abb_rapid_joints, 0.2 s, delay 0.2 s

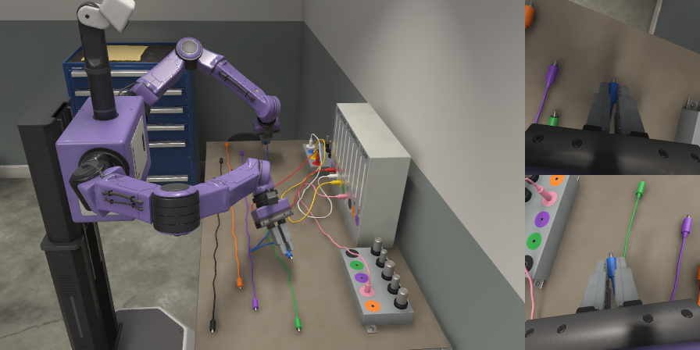R joints 109 47 66 113 -76 -121 -6, 530 -284 935, 35 -56 -75, -91 -40 -12, 12. L joints 133 40 27 96 -58 -91 -15, 533 406 918, 2 51 -86, 99 12 10, 12. Torso joints 700. Base. Camera 382 -1207 1684, 8 87 -50, 100 -8 2
T_ROB_R: MoveAbsJ [108.5,47.3,65.5,112.9,-76.1,-120.6,-5.8], vmax, fine, tool0;
T_ROB_R: g_MoveTo 12.4;
T_ROB_L: MoveAbsJ [133.0,39.6,27.0,96.1,-57.9,-90.8,-14.7], vmax, fine, tool0;
T_ROB_L: g_MoveTo 12.4;
Set_torso [699.8];
Set_base [0.0,0.0,0.0];

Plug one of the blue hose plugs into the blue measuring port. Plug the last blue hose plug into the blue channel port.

T_ROB_R: MoveAbsJ [106.3,37.7,74.7,110.3,-81.5,-112.3,-12.4], vmax, fine, tool0;
T_ROB_R: g_MoveTo 0.3;
T_ROB_L: MoveAbsJ [133.7,45.4,32.3,90.1,-51.3,-85.5,-17.8], vmax, fine, tool0;
T_ROB_L: g_MoveTo 0.3;
Set_base [0.1,0.0,0.0];
